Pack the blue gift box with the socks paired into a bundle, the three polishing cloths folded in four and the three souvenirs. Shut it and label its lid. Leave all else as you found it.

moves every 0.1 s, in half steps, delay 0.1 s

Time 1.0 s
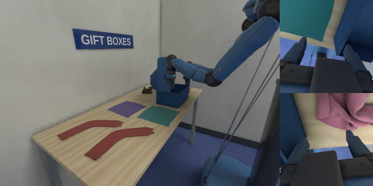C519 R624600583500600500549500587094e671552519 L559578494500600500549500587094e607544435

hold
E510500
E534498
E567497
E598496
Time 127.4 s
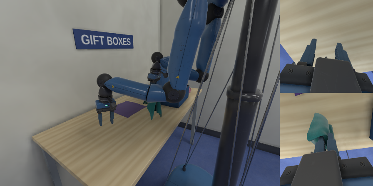C519 R520573466488599508555500584010e603545466 L454593402490599503590507544048e536545381

R456530439493500496500
R462526444494498494500
R468522453493498493500
R474516461494500494500
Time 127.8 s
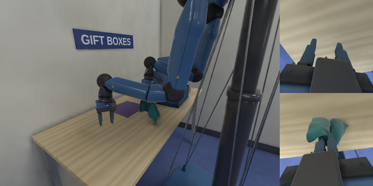C519 R511579453493600503554501584010e592544464 L454593402490599503590507544048e536545381

R485508478496500496500
hold
hold
hold
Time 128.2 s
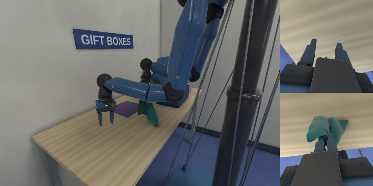C519 R508581449495600501554502584010e587543462 L453594402490599504590507544048e536545381

hold
hold
hold
hold
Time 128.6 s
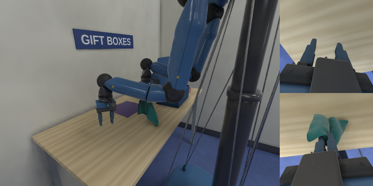C519 R509581449495600501554502584010e587543462 L454593402490599503590507544048e536545381

hold
hold
hold
hold
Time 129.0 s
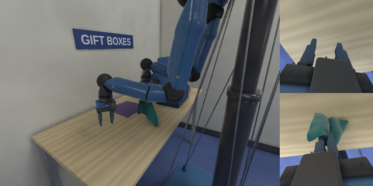C519 R509581449495600501554502584010e587543462 L454593402490599504590507544048e536545381

hold
hold
hold
hold
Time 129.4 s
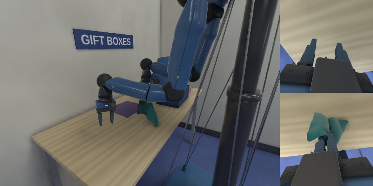C519 R509581449495600501554502584010e587543462 L454594402490599504590507544048e536545381

hold
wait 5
R504510493500508497500
R508520486500516494500
R510526484500518494500
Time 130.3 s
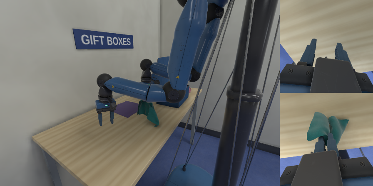C519 R509583448497600501558501581010e587543462 L454593402490599503590507544048e536545381

R508528488497518494500
R501532496497514497500
R492536503499510499500
R483540509500508500500
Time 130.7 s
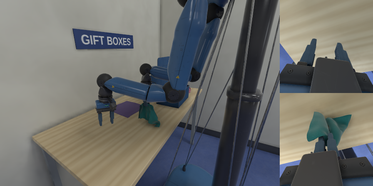C519 R510588446500600500567500575010e587543462 L454593402490599504590507544048e536545381

R478544512500508500500
R475544515501510501500
R472542515501510501500
R471540516
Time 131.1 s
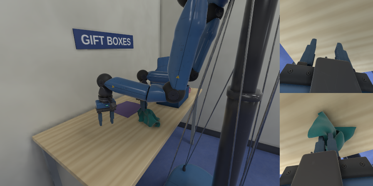C519 R505599449500600500572499569010e584542462 L454593402490599503590507544048e536545381

R469540521499502501500
R467540523499502501500
R465538525500502500500
R465536525501502501500
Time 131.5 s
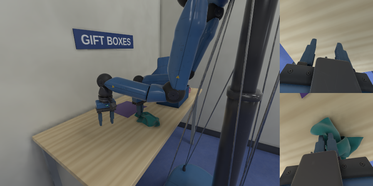C519 R498608454500600500574500567010e577540463 L454593402490599503590507544048e536545381

R468534525501504501500
R474528522
R479520516
R489512509
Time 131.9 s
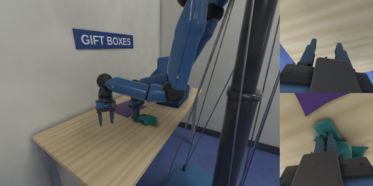C519 R492615458500600500575500566010e569536464 L454594402490599503590507544048e536545381

hold
hold
hold
R500498500500502500510
